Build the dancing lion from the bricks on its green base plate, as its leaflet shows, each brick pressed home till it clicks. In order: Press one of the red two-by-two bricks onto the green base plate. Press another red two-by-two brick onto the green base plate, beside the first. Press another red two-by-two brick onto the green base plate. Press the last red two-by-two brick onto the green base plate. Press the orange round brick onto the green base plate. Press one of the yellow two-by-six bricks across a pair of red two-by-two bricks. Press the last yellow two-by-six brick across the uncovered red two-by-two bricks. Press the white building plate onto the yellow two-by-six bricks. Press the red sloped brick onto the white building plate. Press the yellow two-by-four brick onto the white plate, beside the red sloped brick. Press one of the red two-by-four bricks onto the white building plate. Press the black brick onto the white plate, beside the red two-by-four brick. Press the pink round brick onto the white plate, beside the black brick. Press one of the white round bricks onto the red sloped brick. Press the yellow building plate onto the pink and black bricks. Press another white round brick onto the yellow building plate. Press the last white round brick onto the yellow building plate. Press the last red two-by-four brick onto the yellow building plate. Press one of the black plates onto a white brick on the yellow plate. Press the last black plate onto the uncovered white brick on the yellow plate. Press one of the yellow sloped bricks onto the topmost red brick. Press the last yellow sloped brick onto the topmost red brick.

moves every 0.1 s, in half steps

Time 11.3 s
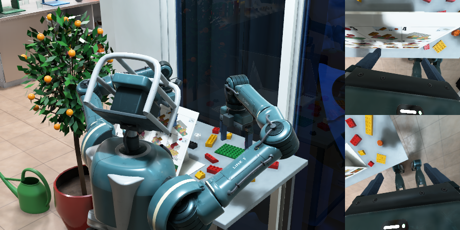C524 R550676580500600500556500417110e567633508 L489690662500600499556500417110e417650646

L500500500500500500460
R500498485 L500488500500500500460
R498496463 L500470500500500500460
R499492436 L499460498500500500460
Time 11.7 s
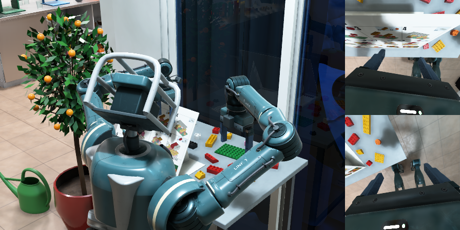C524 R550676575500600500556500417110e569633505 L489686662500600499556500417085e417649646

R501492416 L499464498500500500460
R501490402 L500476500500500500467
R501488396e515500403
R500488394e509502401
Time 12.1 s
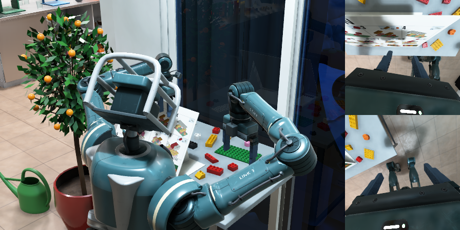C524 R550674555500600500556500417110e573633488 L489682662500600499556500417049e418647646

R497488393e505508401 L500500500
R498488395e501514402
R499490397498498501500e495518403
R499490403e492520411
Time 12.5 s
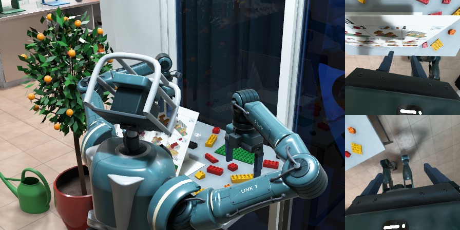C524 R549672536500600500556500417110e573635467 L489682662500600499556500417048e418647646

R499490417e489520424
R500492434
R500494452
R500496471
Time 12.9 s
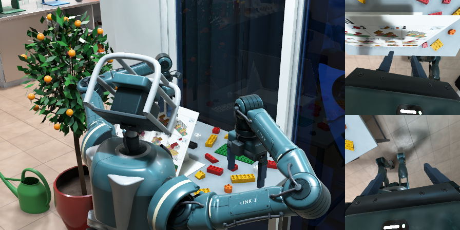C524 R549670520500600500556500417110e571639454 L489682662500600499556500417048e418647646

hold
R501500497500500500500
R500500500
hold
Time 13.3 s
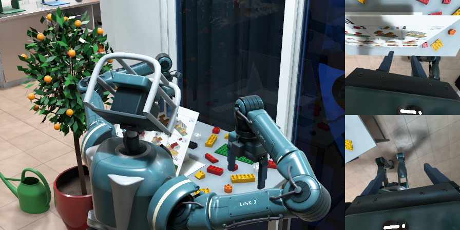C524 R549670520500600500556500417110e571640452 L489682662500600499556500417048e418647646

R500496500 L500496500
R501484502e500482500 L500484500e499482498
R500470500e500466500 L500470500e499464498
R500456500e500456500 L500456500e500454500
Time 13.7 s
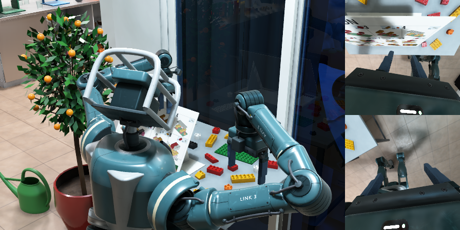C524 R549667520500600500556500417110e570636452 L489679662500600499556500417048e418643646

R500448500e499454503 L500448500e502454499
R500450500e499454503 L500450500e502456499
R500454500e500456500 L500454500e500456500
R500458500e500456500 L500458500e500456500
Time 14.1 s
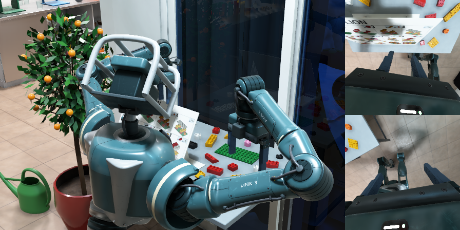C524 R549656520500600500556500417110e570627453 L489669662500600499556500417048e418634646

R500456500e500456500 L500456500e500456500
R500458500e500458500 L500458500e500458500
R500458500e500458500 L500460500e500458500
R500460500e500458500 L500460500e500458500
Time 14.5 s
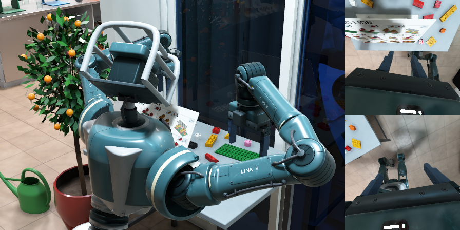C524 R549647520500600500556500417110e570618453 L489660662500600499556500417048e418625646

R500458500e500458500 L500458500e500458500
R500464500e502460499 L500464500e498462501
R500478500e501470497 L500478500e496470502
hold
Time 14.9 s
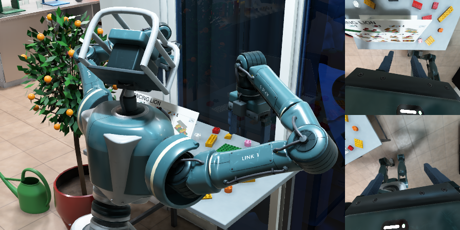C524 R549640520500600500557500417110e570610452 L489652662499600499556500417048e418617646

hold
hold
hold
hold
R500498500 L507520490500508500500
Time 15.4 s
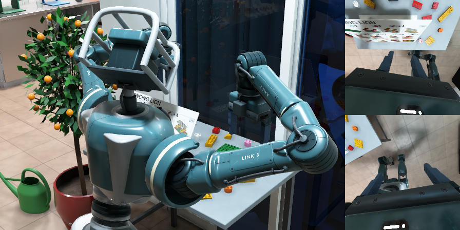C524 R549640520500600500556500417110e570610452 L489652661500600499556500417048e418617646

L512546479500518500500
L517574466500528500500
L523588459500534500500
L526598455500536500500
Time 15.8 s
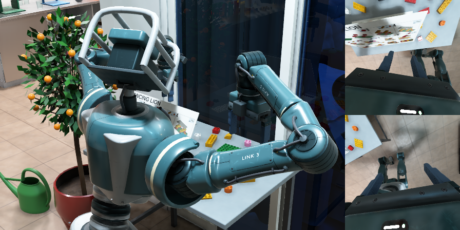C524 R549640520500600500556500417110e570610452 L492666655499600499540500408048e418621647

L527600454500538500500e517534514
L527600453500538500500
L527600453502538499500
L527598453501538497500
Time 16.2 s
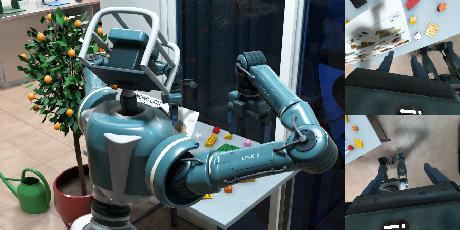C524 R549640520500600500556500417110e570610452 L498687645499600500514500401048e423626650

L527600453499538498500
L527600454500538500500e552526513
L527600454500538500500e560528512
L527600454500538500500e560524510
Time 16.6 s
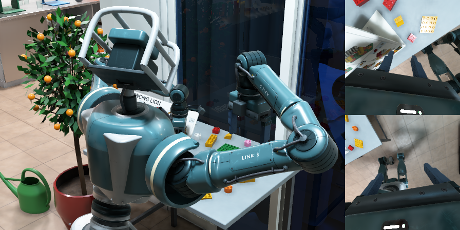C524 R549640520500600500556500417110e570610452 L503708635499600500486500401048e434630652

L525600458501538497500e558532506
L520592467501534497500e548544504
L515580475500530500500
L509562485500522500500
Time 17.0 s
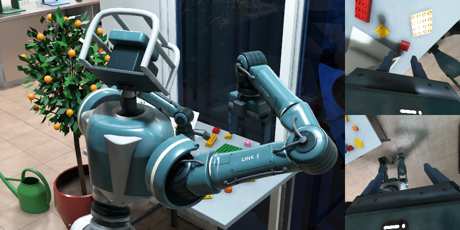C524 R549640520500600500556500417110e570610452 L507728627500600500462500408048e445638653

L506544493500516500500
L501524497
L500508500
hold
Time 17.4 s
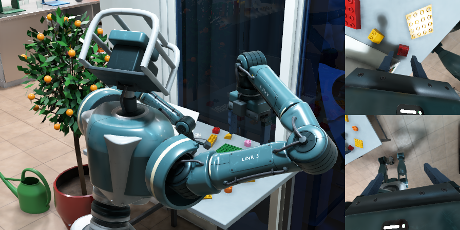C524 R549640520500600500556500417110e570610453 L508734626500600500455500411048e448641653

hold
hold
L499532498
L499560498
L497560499500500500500
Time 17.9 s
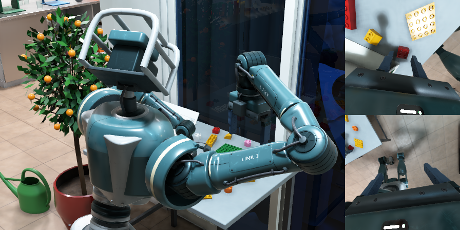C524 R549640520500600500556500417110e570610452 L507740626500600500455500410048e450644653

L500536500
L500516500
hold
hold
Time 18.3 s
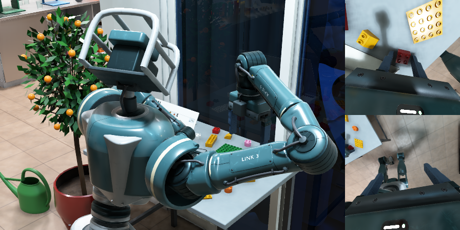C524 R549640520500600500556500417110e570610452 L507745626500600500455500410048e452646653

hold
L499500498500500500460
L500500500500500500460
L500500500500500500460
L500500500500500500465
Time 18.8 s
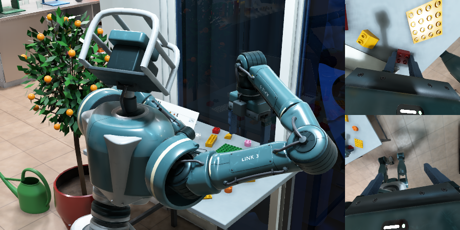C524 R549640520500600500556500417110e570610452 L507745626500600500455500410031e452646653

hold
hold
L500488500
L500466500
L500456500
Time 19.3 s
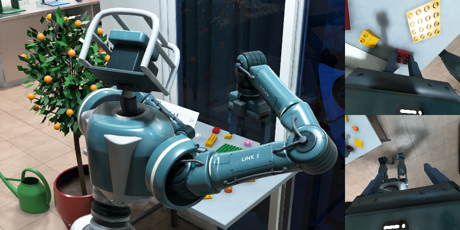C524 R549640520500600500556500417110e570610452 L507742626500600500455500410031e450645653

L501462502
L501476502
hold
hold
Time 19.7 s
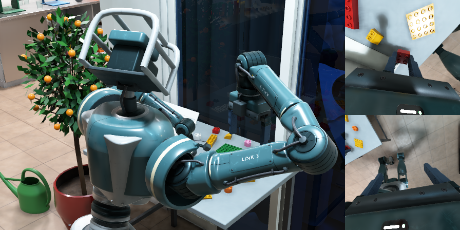C524 R549640520500600500556500417110e570610452 L508736626500600500455500410031e448643653

hold
B499501499
B498503494
B496507488
B494511481
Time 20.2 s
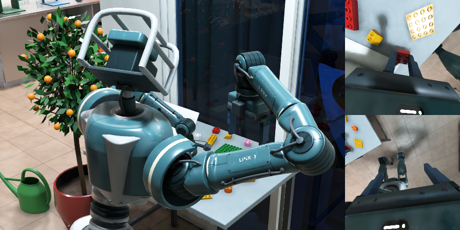C524 R548640519500600500555500417110e568610451 L508736626500600500454500411031e449643654

B491514474
B489518468
B487521462
B486525456
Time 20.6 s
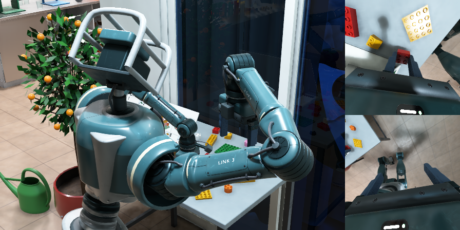C524 R540640515500600500547500412110e554610446 L509736625500600500446500416031e454643658

B484528451
B483530446
B481533442
B480535438
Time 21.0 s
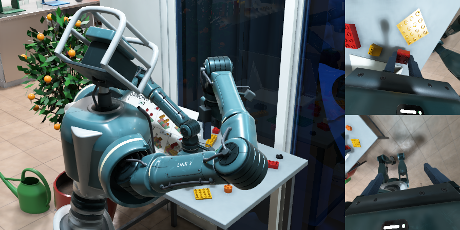C524 R525640510500600500533500406110e528610439 L512736623500600500434500425031e462643665

B479537434
B479539431
B478541429
B478542428
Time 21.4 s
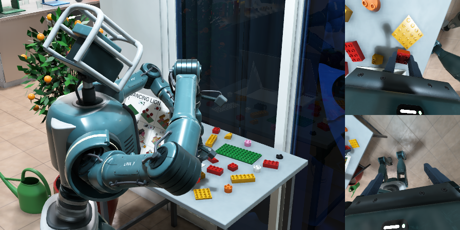C524 R505640507500600500514500401110e495610437 L515736621500600500420500439031e474643671

B477542427
B477542426
B477542426
B477541426
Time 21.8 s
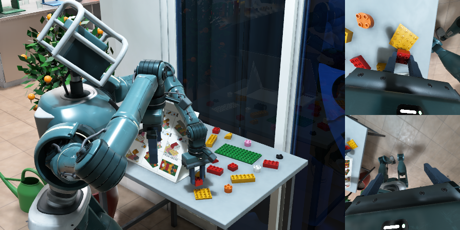C524 R484640508500600500493500400110e458610442 L518736617500600500409500458031e488643675

B478541428
B478540430
B479538433
B480536436
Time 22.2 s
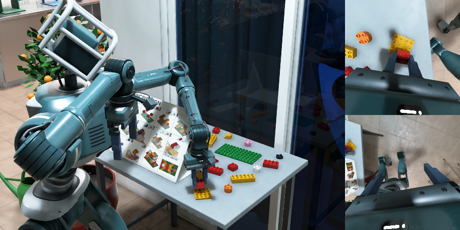C524 R464640514500600500472500404110e425610454 L519736613500600500403500477031e503643676

B481534440
B482532444
B483529449
B485526454
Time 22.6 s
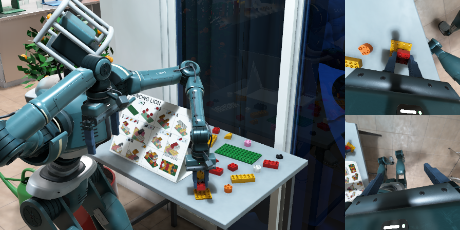C524 R450640520500600500458500409110e401610469 L520736610500600500400500492031e514643675

B487522459
B489519465
B490516471
B492513477
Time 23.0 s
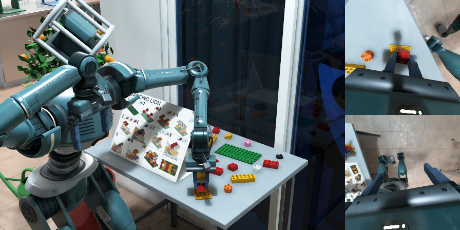C524 R440640526500600500447500415110e387610480 L520736608500600500400500504031e521643673

B494509484
B497505491
hold
hold
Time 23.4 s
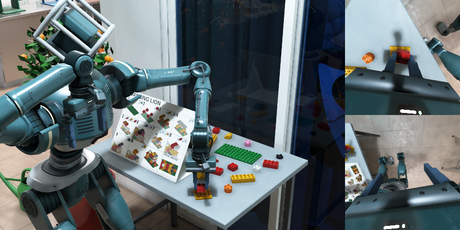C524 R437640529500600500445500417110e383610484 L520736607500600500400500508031e523643672

hold
hold
L515498519500504500500
L534498541500510500500
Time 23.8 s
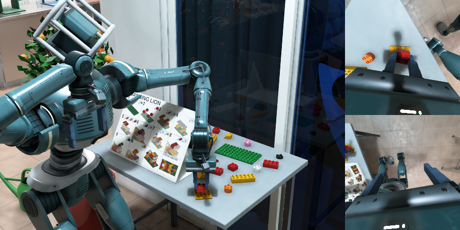C524 R437640528500600500445500417110e383610483 L521736608500600500400500509031e523643673

L553496564500514500500
L564496577500518500500e467504570
L568494585500520500500e465508570
L570496587502522500500
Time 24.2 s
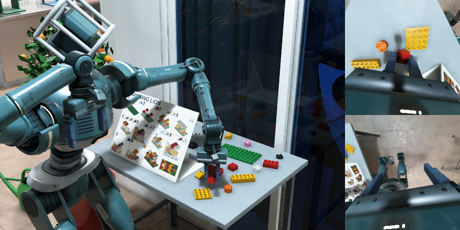C524 R437640528500600500445500417110e383610483 L534735623500600499402500521031e517643687

L572494587502522500500
L572494587502522500500
L572494589500522500500
L572496589500522500500
